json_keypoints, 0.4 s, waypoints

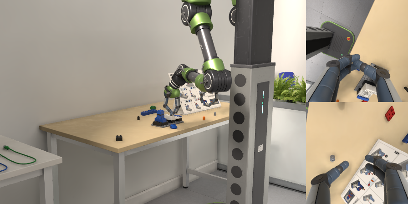R 351 -276 873, 45 -2 -89, 75 54 37, 38, tips 0 -28 145, 12 27 146, -12 27 147. L 252 192 883, 0 0 -100, 94 35 0, 0, tips 0 -1 140, 12 -1 144, -12 -2 144. Base. Camera -1076 1775 1310, 67 -72 -17, -73 -68 0
{"right": {"points": [297.1, -274.0, 979.5, 329.6, -291.8, 861.7, 373.3, -260.2, 883.4], "thumb": [0.0, -28.1, 145.2], "index": [11.5, 27.1, 146.4], "middle": [-11.5, 27.2, 146.5]}, "left": {"points": [251.6, 191.7, 1002.8, 261.2, 195.2, 882.8, 242.4, 188.3, 882.8], "thumb": [0.0, -0.7, 139.6], "index": [11.5, -1.4, 144.3], "middle": [-11.5, -2.1, 144.0]}, "base": [0.0, 0.0, 0.000]}

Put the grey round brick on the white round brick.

{"right": {"points": [274.3, -300.7, 985.9, 273.0, -328.1, 865.5, 299.5, -276.2, 867.5], "thumb": [0.0, -28.1, 145.0], "index": [11.5, 27.6, 146.2], "middle": [-11.5, 27.0, 147.1]}, "left": {"points": [251.8, 191.7, 1002.6, 261.3, 195.3, 882.6, 242.6, 188.3, 882.6], "thumb": [0.0, 4.2, 141.9], "index": [11.5, -3.5, 145.6], "middle": [-11.5, -4.9, 145.4]}, "base": [-0.1, 0.0, 0.000]}
